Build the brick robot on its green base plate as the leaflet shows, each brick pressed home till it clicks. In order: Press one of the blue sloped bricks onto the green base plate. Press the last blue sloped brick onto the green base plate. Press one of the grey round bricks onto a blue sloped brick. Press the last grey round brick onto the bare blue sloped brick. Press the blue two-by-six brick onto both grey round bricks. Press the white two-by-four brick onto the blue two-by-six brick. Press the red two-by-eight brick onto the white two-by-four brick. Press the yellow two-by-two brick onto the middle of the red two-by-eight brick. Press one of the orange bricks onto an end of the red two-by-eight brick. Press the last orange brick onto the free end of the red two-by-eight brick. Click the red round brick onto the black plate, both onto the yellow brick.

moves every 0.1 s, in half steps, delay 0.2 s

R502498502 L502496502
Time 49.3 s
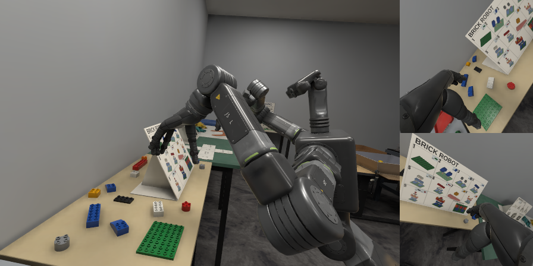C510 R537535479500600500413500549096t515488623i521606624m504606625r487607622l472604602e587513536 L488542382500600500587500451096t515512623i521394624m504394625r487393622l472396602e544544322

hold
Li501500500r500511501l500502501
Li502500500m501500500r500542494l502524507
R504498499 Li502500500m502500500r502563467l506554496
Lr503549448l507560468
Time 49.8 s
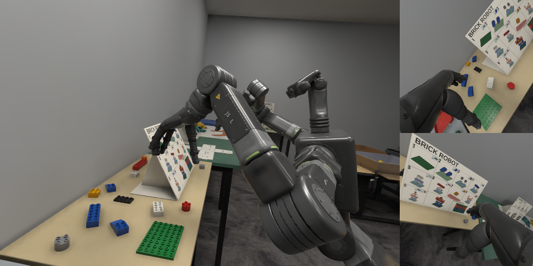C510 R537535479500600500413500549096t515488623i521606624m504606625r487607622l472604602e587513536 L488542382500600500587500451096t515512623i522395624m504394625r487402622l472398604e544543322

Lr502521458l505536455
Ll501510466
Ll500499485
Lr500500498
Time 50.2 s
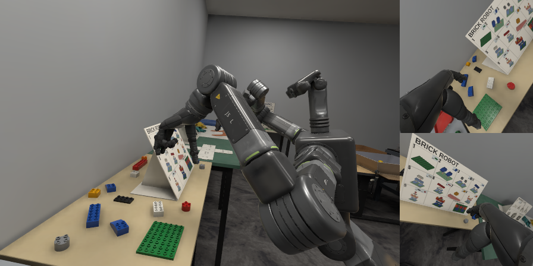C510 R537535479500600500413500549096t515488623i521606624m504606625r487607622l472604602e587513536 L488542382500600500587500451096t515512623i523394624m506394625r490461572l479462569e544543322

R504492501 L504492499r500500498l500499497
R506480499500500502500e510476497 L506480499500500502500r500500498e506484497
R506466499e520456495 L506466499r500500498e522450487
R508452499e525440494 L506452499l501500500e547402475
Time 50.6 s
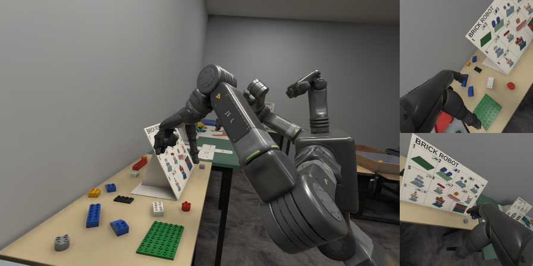C510 R537533479500600500413500549096t515488623i521606624m504606625r487607622l472604602e587512536 L488540382500600500587500451096t515512623i523394624m506394625r490461568l478461560e545541321

R506446499e525440492 L506444499r500499499e557374474
R504444501e523440491 L504442501r500499499e546384483
R500454502e519448491 L501452504e527418492
R500466502e513460494 L498464502e515446494
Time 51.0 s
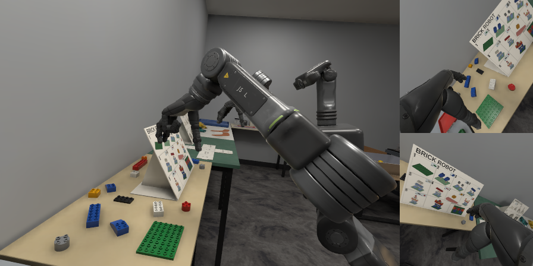C510 R538524478499600501413499549096t515488623i521606624m504606625r487607622l472604602e591502535 L489531381499600500587501451096t515512623i523394624m506394625r490460567l479461560e553525317

R500464502e513458494 L500464502e513446494
R502454502e517450491 L500454502e516434496
R504456501500500502500e515454492 L502456502e514438496
R504460501e511456492 L502458502e512444496
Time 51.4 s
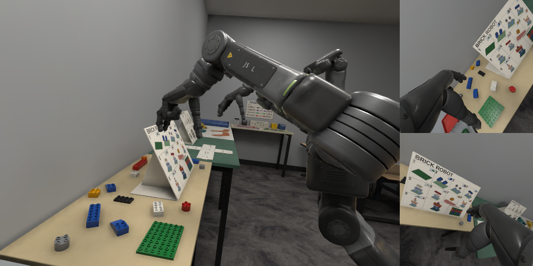C510 R537516479500600501413499549096t515488623i521606624m504606625r487607622l472604602e595493533 L489523381500600500587500450096t515512623i523394624m506394625r490460566l479461560e557509316

R500458502e513452492 L502456502e512442496
R500456502e513450492 L500456502e510440499
R500460502e511454492 L500458502e508444499
R501460504e509456493 L500458502e508444499
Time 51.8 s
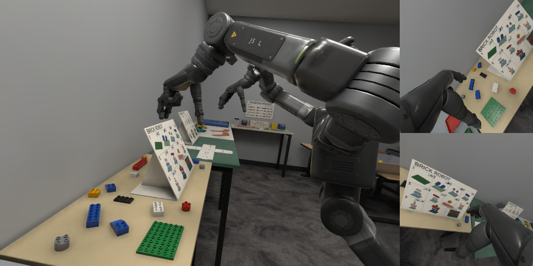C510 R537507479499600501413499549096t515488623i521606624m504606625r487607622l472604602e598483532 L489515381500600500587500451096t515512623i523394624m506394625r490460566l479461560e560496316

R501460504e509454495 L501458504e508446499
R500458502e509454493 L501458504e506446499
R500462502500500498500e507454493 L501460504e504450499
R500470502e505458495 L500468502e502456498
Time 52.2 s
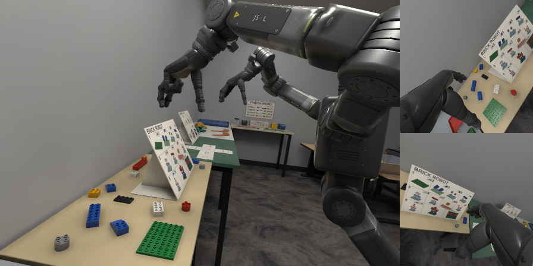C510 R537499479499600501413499549096t515488623i521606624m504606625r487607622l472604602e601474531 L489506382500600500587501451096t515512623i523394624m506394625r490460566l479461560e561483316

R500482502e506470499 L500480502
L500492502500500498500
hold
hold
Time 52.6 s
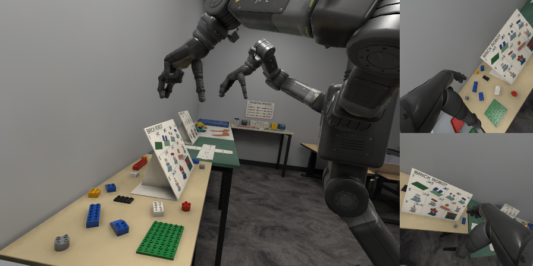C510 R537494479500600501413500549096t515488623i521606624m504606625r487607622l472604602e602465531 L488501382500600500587501451096t515512623i523394624m506394625r490460566l479461560e562474316

hold
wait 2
R504498501498500500500
R504500497496500501500
R505504493490500499500e503500504
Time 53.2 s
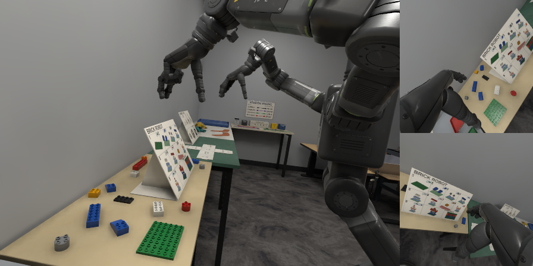C510 R537494479500600501413500549096t515488623i521606624m504606625r487607622l472604602e602465531 L488501382501600500587500451096t515512623i523394624m506394625r490460566l479461560e562474316

R508506489483498496500e505500505
R512508484479498495500e509498509
R515510476473498494500e509500509
R520510471467500493500e514500514
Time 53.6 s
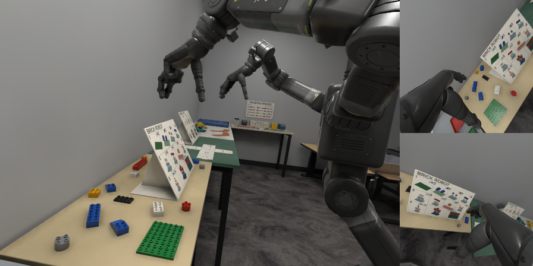C510 R537495477501600494413504549096t515488623i521606624m504606625r487607622l472604602e603466532 L488501382500600500587500451096t515512623i523394624m506394625r490460566l479461560e562473316

R523508464458502492500e519500517
R527504460454502490500e521502521
R530498455448504487500e524504523
R533488451441508484500e528502524
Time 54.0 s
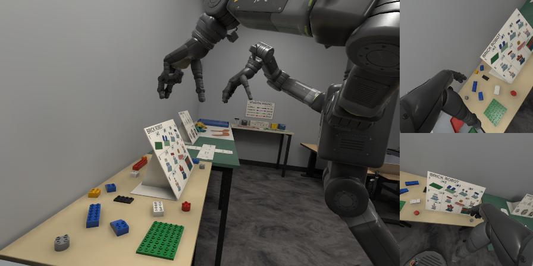C510 R541498470506596472413519546096t515488623i521606624m504606625r487607622l472604602e606466535 L488501382501600500587500451096t515512623i523394624m506394625r490460566l479461560e562474316

R535478448435512481500e530504526
R537464450430516478500e532506528
R534452453424520475500e535510529
R530436459419524471500e539508529 L502498502
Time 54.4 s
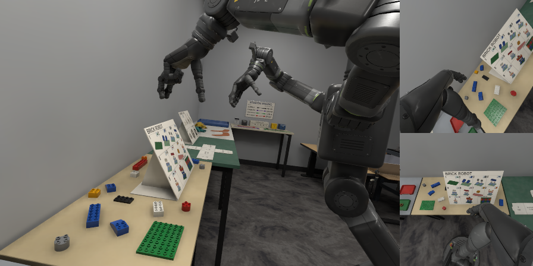C510 R547495459513576437419545537096t515488623i521606624m504606625r487607622l472604602e611466540 L488501382501600500587500451096t515512623i523394624m506394625r490460566l479461560e562474316

R522422471415528468500e541512530
R514410484412534462500e545510530
R502402502407538459500e547512530
R489396524405540455500e549514529
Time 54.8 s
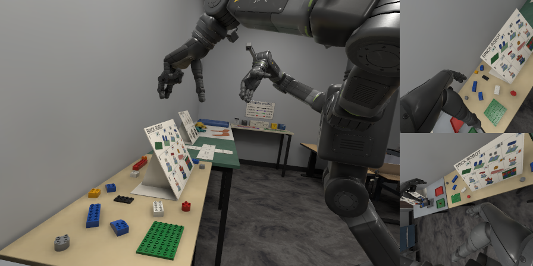C510 R553482449510529405435575516096t515488623i521606624m504606625r487607622l472604602e619468546 L488501382500600500587500451096t515512623i523394624m506394625r490460566l479461560e562474316

R479398548404544451500e550514527
R468408573403546447500e550516525
R459422597403548445500e552518525
R453442620401550442500e554518523
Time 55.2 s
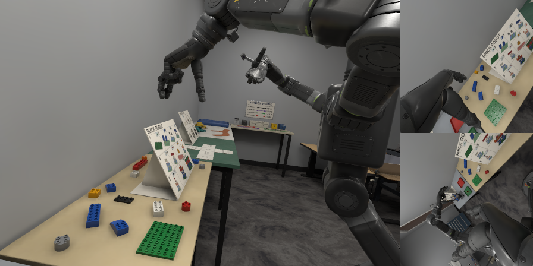C510 R550459452481466408461589475096t515488623i521606624m504606625r487607622l472604602e629470551 L488501382500600500587500451096t515512623i523394624m506394625r490460566l479461560e562474316

R453466638400550440500e555518520
R457494652400552438500
R466522658400552438500
R479552661400552436500
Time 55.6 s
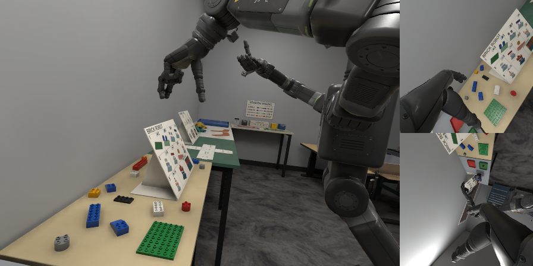C510 R539446476435436459478568430096t515488623i521606624m504606625r487607622l472604602e640473556 L488501382501600500587500451096t515512623i523394624m506394625r490460566l479461560e562474316

R497576660398552436500e558522512
R516598651395554434500e558522510
R538616636396556436500
R558624619394558439500
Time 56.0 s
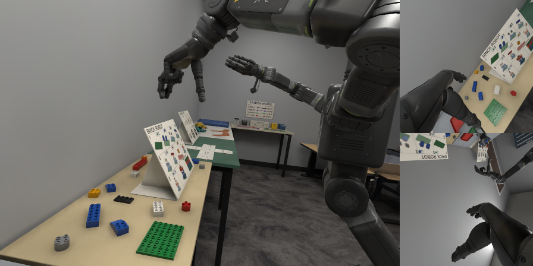C510 R533456511409468526467519408096t515488623i521606624m504606625r487607622l472604602e651477559 L488501382500600500587500451096t515512623i523394624m506394625r490460566l479461560e562474316

R575626598395558444500
R586620574400558450500
R590608552409558455500e554516498
R590594533417556459500
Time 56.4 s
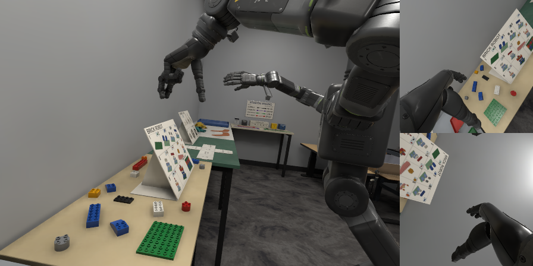C510 R546487539433547557428475436096t515488623i521606624m504606625r487607622l472604602e666485560 L488501382500600500587500451096t515512623i523394624m506394625r490460566l479461560e562474316

R584578520428552466500
R580566511437548469500
R573554504445544472500
R564546499454540476500
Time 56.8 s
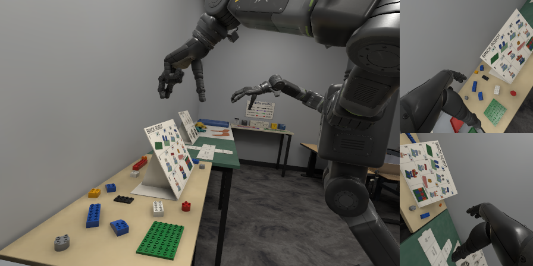C510 R563506544466585539406473479096t515488623i521606624m504606625r487607622l472604602e673487559 L489501382500600500587500451096t515512623i523394624m506394625r490460566l479461560e562474316

R556538496463534479500
R548528495469528482500
R538520495476522485500
R528514496482516488500
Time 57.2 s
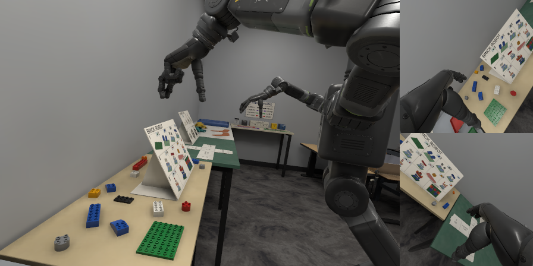C510 R578516543490598514402488513096t515488623i521606624m504606625r487607622l472604602e679490558 L489501382500600500587500451096t515512623i523394624m506394625r490460566l479461560e562474316

R518510497489512492500
R510504499
R504500499498502498500
R500498502
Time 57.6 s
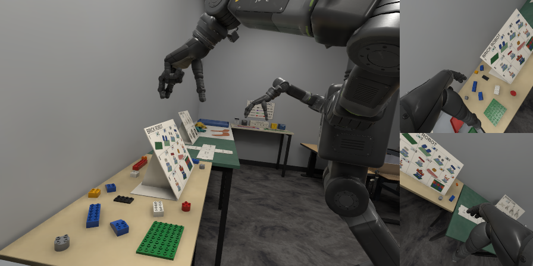C510 R585520542499600501404499527096t515488623i521606624m504606625r487607622l472604602e682491558 L489501382500600500587500451096t515512623i523394624m506394625r490460566l479461560e562474316

hold
hold
hold
hold
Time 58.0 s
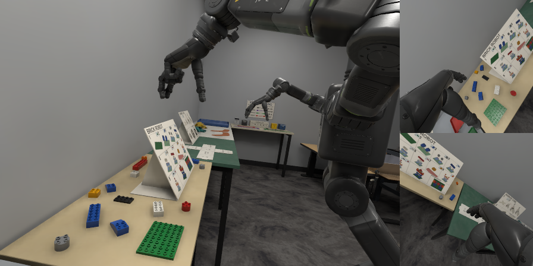C510 R585520542500600500404500528096t515488623i521606624m504606625r487607622l472604602e682491558 L489501382500600500587500451096t515512623i523394624m506394625r490460566l479461560e562474316

hold
hold
R498500502
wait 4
L500500500
L500504498
L499508494
L499512492502500500500e505512493
L499514490e507510493
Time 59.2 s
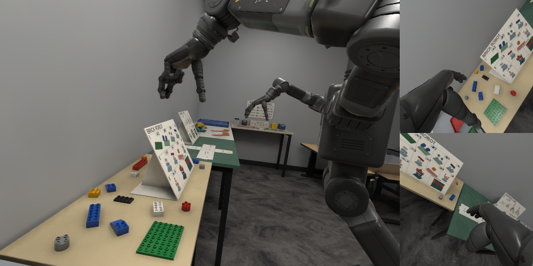C510 R585520542500600500404500528096t515488623i521606624m504606625r487607622l472604602e682491558 L489501382500600500587500451096t515512623i523394624m506394625r490460566l479461560e562474316

L501518490504502499500e509514491
L501524490504502497500e507518491
L501530492504502497500e505522491
L501534494504502497500e505524491
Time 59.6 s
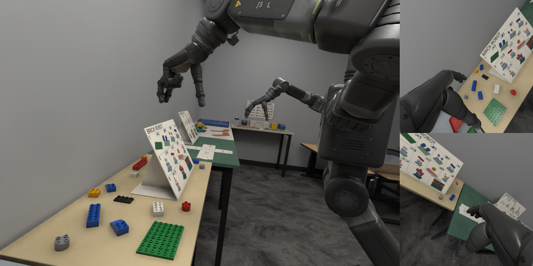C510 R585520542500600500404500528096t515488623i521606624m504606625r487607622l472604602e682491558 L489505380501600502587500450096t515512623i523394624m506394625r490460566l479461560e563477314

L502536498506504497500e505530489
L502538500506506497500e503530492
L503540506506508497500e499530494
L506546511505510495500e499532494
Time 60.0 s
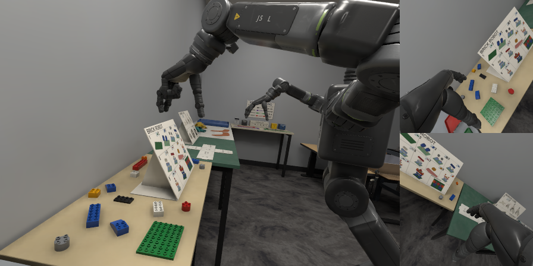C510 R585520542500600500404500528096t515488623i521606624m504606625r487607622l472604602e682492558 L489512378503600505586500449096t515512623i523394624m506394625r490460566l479461560e564482312

L505546520506512497500e495532497
L506546527506512497500e490538499
L509546535506514497500e486538502
L510544541506516497500e484532504
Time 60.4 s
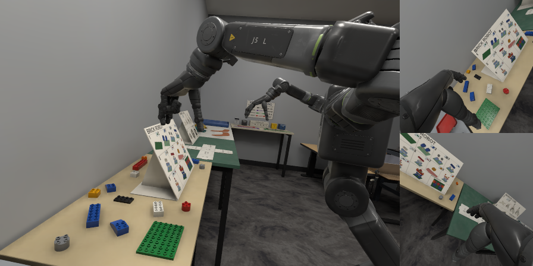C510 R585520542500600500404500528096t515488623i521606624m504606625r487607622l472604602e682491558 L490521380505599509582501443096t515512623i523394624m506394625r490460566l479461560e564489311

L511542545506518499500e483526507
R500498502 L513538551504520499500e479524511
L516536554504520499500
L516534554502520502500
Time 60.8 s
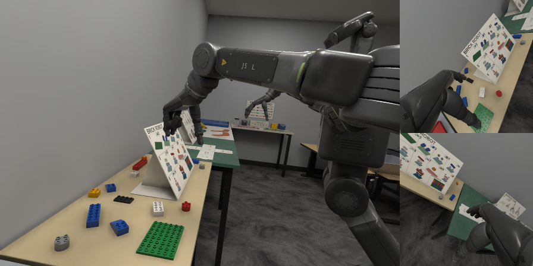C510 R585520542500600500404500528096t515488623i521606624m504606625r487607622l472604602e682492558 L492530388508599513575502434096t515512623i523394624m506394625r490460566l479461560e561495312

L516530554502522502500e474518516
L518526554500522502500
L518522552499522504500e472516518
L519524548497520505500
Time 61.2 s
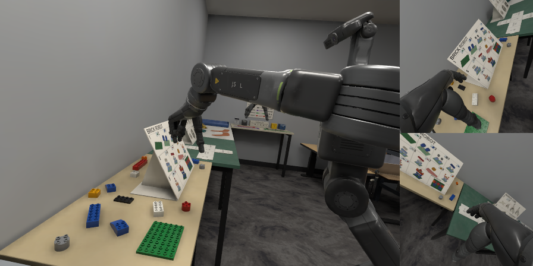C510 R585520542500600500404500528096t515488623i521606624m504606625r487607622l472604602e682491558 L495537399509599513565504424096t515512623i523394624m506394625r490460566l479461560e556500315

L516516544497520507500e476504518
L518516540497520505500e478492515
L515512534497518507500e480480513
Re502504500 L514512528495516507500e484458512
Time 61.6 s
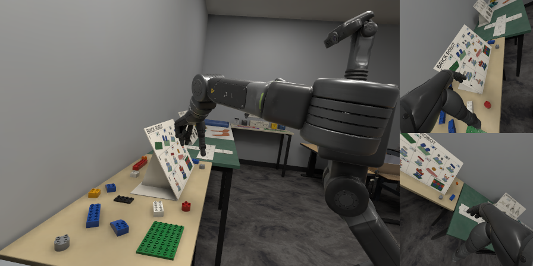C510 R585520542500600500404500528096t515488623i521606624m504606625r487607622l472604602e682491558 L499542409508599510553504415096t515512623i523394624m506394625r490460566l479461560e550503319

Re500502498 L513510520495514507500e488458512
L512508516493514505500e490466512
L510508515493512505500e490478512
Re500498498 L508506511495510505500e491482509
